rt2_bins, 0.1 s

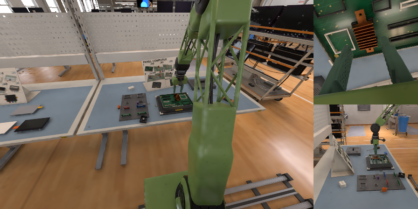R 718 -113 105, 0 0 -100, -1 100 0, 49. Base. Camera 23 181 618, 74 -12 -66, -16 -99 0

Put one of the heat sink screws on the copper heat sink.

0 128 128 128 128 128 128 134 128 128 127
